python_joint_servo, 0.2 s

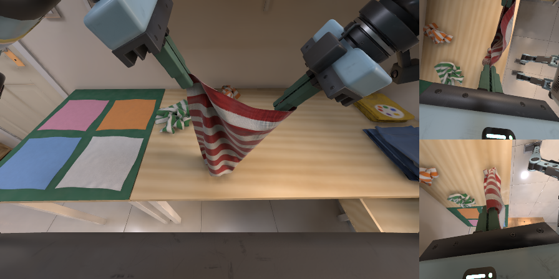R joints 144 54 -88 122 117 -75 157, 414 -143 1131, 16 42 -89, -98 -3 -18, 2. L joints 124 26 -55 111 101 -99 -3, 416 42 1185, 18 -39 -90, -98 0 -20, 2. Torso joints 407. Base. Head 0 52. Camera 189 0 1305, 62 0 -78, 0 -100 0
right.servo_j([2.521, 0.941, -1.539, 2.122, 2.034, -1.309, 2.739])
right.gripper.move(0.002)
left.servo_j([2.173, 0.459, -0.954, 1.933, 1.770, -1.735, -0.057])
left.gripper.move(0.002)
torso.move(0.407)
base.move(0.000, 0.000, 0.000)
head.move(0.000, 0.899)

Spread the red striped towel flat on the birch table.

right.servo_j([2.513, 0.917, -1.585, 2.153, 1.991, -1.246, 2.773])
right.gripper.move(0.000)
left.servo_j([2.176, 0.464, -0.927, 1.927, 1.772, -1.716, -0.070])
left.gripper.move(0.003)
